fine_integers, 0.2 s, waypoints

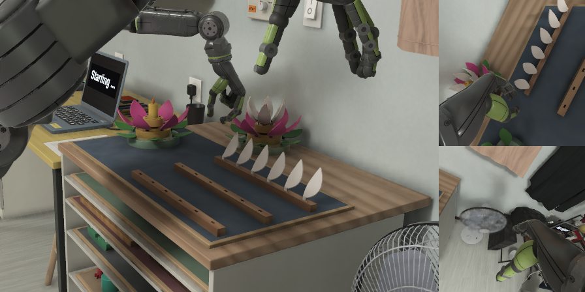R 422 -379 386, 0 -1 -100, 100 0 0, 96, tips 15 -12 123, 21 106 124, 4 106 125, -13 107 122, -28 104 102. L 447 386 131, -41 4 -91, -91 8 41, 20, tips 14 -29 124, 24 -65 125, 6 -64 126, -10 -40 66, -21 -39 60. Base. Camera 199 -1031 493, 17 94 -29, 99 -17 4
42188,-37900,38639,22168,22166,-61,9600,1496,-1204,12306,2111,10565,12424,395,10633,12532,-1254,10669,12163,-2815,10436,10223,44704,38572,13068,19116,-20798,-4439,2039,1447,-2909,12428,2409,-6461,12519,648,-6434,12551,-967,-4046,6569,-2126,-3892,5956,0,0,0

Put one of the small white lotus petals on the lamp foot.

42149,-37878,38666,22216,22225,-26,9600,1492,-1200,12307,2112,10562,12425,393,10631,12533,-1256,10666,12164,-2816,10434,10224,48300,36930,12560,22741,-16339,-3288,2053,1446,-2921,12428,2369,-6527,12544,689,-6580,12588,-971,-4062,6566,-2082,-3836,5805,4,-16,0
